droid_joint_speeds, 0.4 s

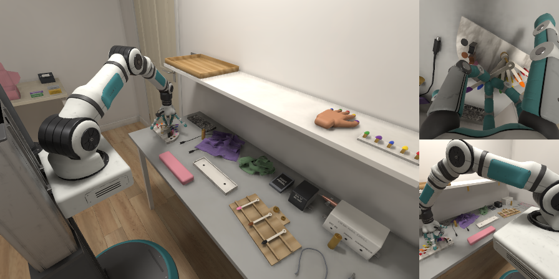R joints -35 61 68 0 52 -24, 607 384 75, -1 0 -100, 51 86 -1, 6, tips 0 -11 133, 104 -34 136, 7 9 134, -7 9 133, -107 -35 134. Torso joints 749. Base. Camera 18 -599 745, 58 59 -57, 73 -68 4

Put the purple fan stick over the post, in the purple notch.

[0.00, 0.01, -0.01, 0.00, 0.00, 0.00, 1.00, 0.000, 0.000, 0.000, 0.000, 0.000, 0.000, 0.000, 0.000, 0.000, 0.000, 0.000, 0.000, 0.000, 0.000, 0.000, 0.000, 0.000, 0.000, 0.000]
